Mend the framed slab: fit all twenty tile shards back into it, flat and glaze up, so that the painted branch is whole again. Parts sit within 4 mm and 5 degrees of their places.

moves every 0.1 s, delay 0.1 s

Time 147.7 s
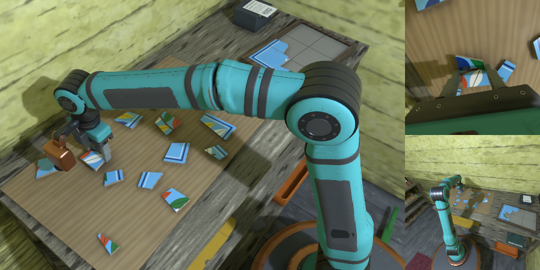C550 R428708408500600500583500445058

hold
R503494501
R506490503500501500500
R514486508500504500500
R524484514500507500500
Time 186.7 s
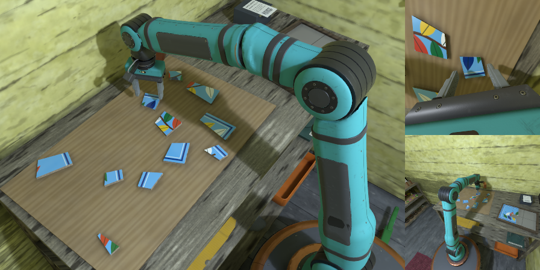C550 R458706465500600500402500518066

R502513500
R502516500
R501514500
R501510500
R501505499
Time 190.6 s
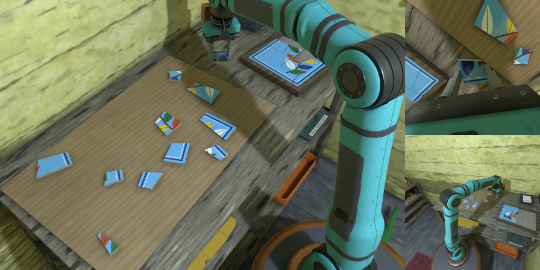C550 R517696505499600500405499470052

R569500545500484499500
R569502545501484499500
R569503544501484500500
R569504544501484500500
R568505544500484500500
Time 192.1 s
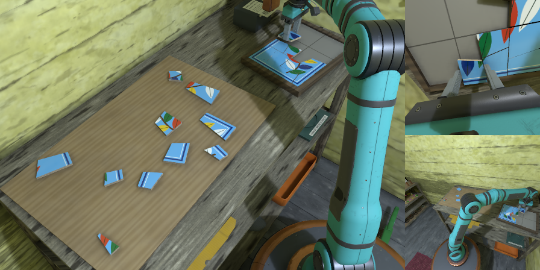C550 R582706549500600500433500425052

hold
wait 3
R499498498
hold
hold
hold
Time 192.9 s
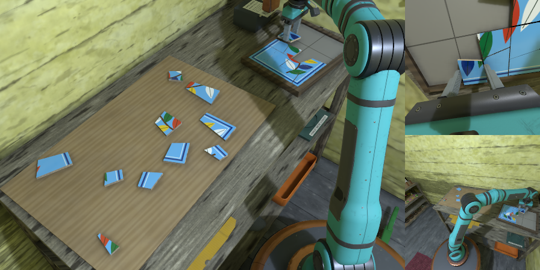C550 R582706549500600500433500425052

hold
R500500498
R500502498
R499504499
R499504499
R498504499
R498503498
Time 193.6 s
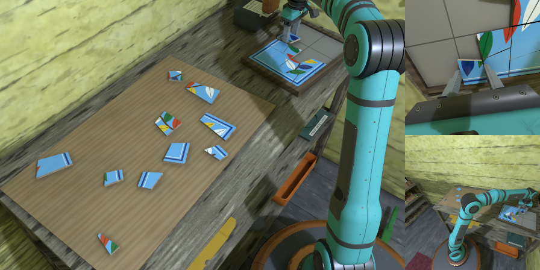C550 R582708549500600500433500425052

R498501498
R498500498
hold
hold
hold
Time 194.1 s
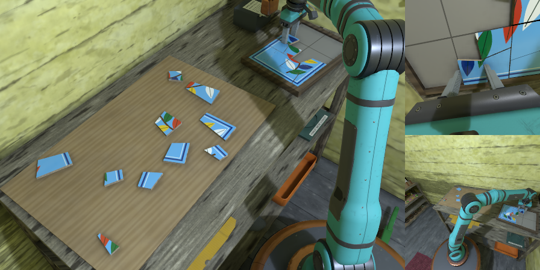C550 R581709549500600500433500425052

R500498499500500500510
R500498499500500500506
hold
R500499499
R500498499
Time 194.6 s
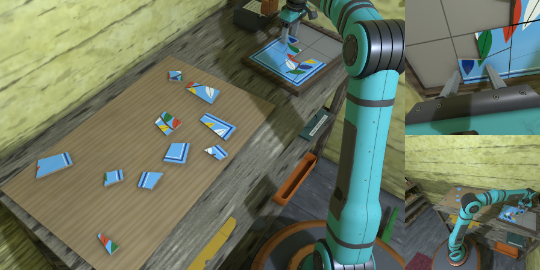C550 R581709549500600500433500425058

R500492499
R500486499
R500481499
R500481498
R500486499
R500491499
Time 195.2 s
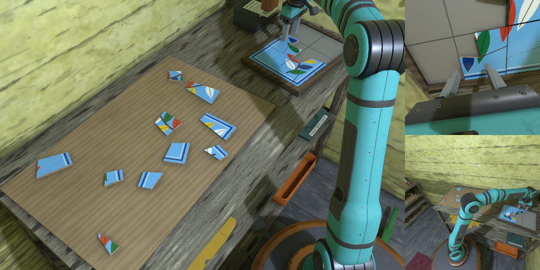C550 R581704549500600500433500425058

hold
hold
hold
R499495498501500500503
R496491497
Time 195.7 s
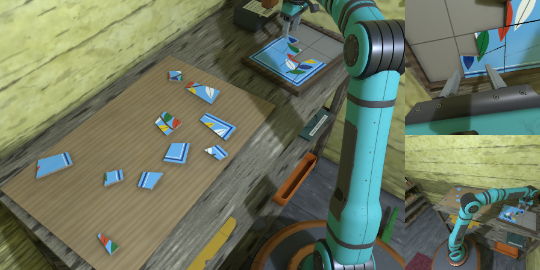C550 R581703549500600500433500425060

R489486493500502500500
R480483489500504500500
R466482483500507500500
R454482478500509500500
R443484472500511500500
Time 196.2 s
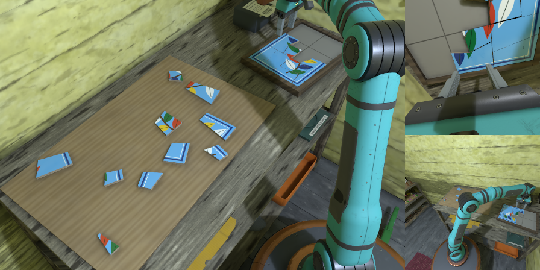C550 R573697545500600500430500429061

R436487469500513500500
R431490467500514500500
R428492465500514500500
R427495465500514501500
R427496465500515501500
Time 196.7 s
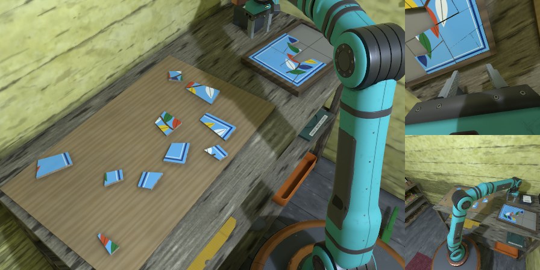C550 R546693532501600500418501443061

R427497465500515501500
R426499465500515501500
R426502465500514500500
R426504464500514500500
R427506465500514500500
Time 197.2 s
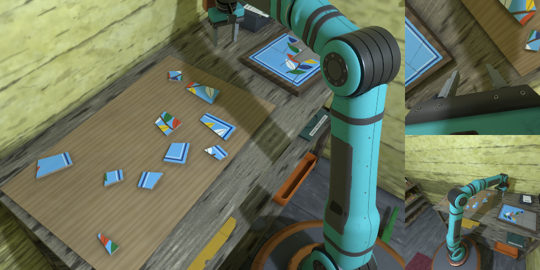C550 R515693518500600500407501462061

R429508465500514501500
R432510467500514501500
R437512469500513501500
R445515473500511501500
R455518478500509501500
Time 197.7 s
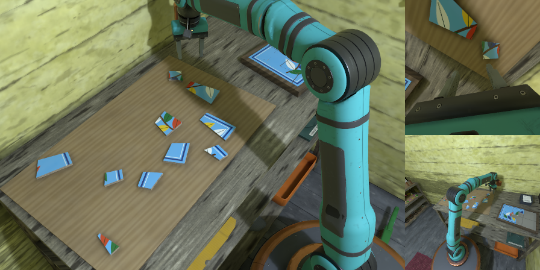C550 R487698504500600500402500481061

R468518484500506501500
R480516490500504500500
R490511494
R496507497
R499504499
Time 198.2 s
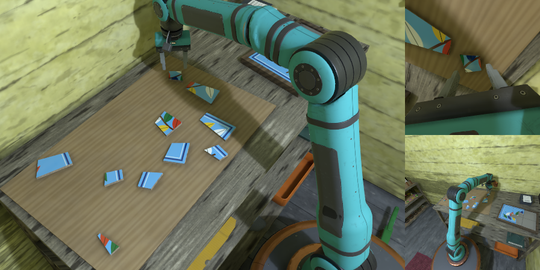C550 R476705499500600500401500489061

hold
hold
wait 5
R501499500
hold
hold
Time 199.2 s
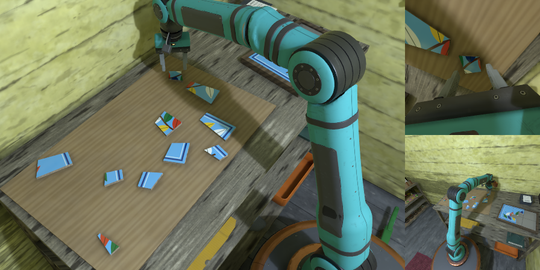C550 R475706499500600500401500489061

R501498499
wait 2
R501503499500501500500
R502508500
R502514500
R501516500500501500500
